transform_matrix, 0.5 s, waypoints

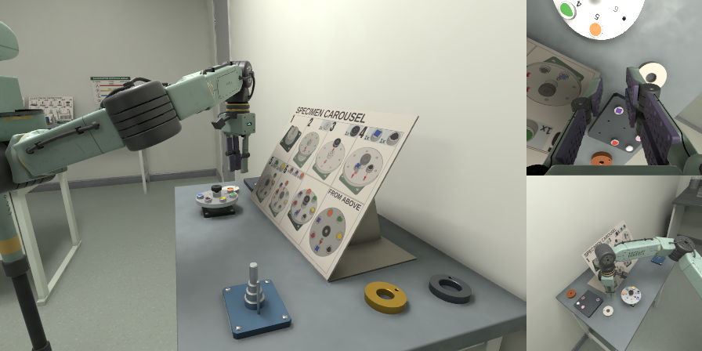R 719 75 101, -1 0 -100, -52 86 1, 27. Base. Camera 548 -728 308, 28 92 -28, 96 -29 -1
matrix: -0.856 -0.517 -0.010 0.719 -0.517 0.856 0.003 0.075 0.007 0.008 -1.000 0.101; gripper: 0.027
base: 0.000 0.000 0.000

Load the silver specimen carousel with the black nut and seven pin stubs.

matrix: -0.901 -0.433 -0.004 0.785 -0.433 0.901 0.006 0.125 0.001 0.007 -1.000 0.061
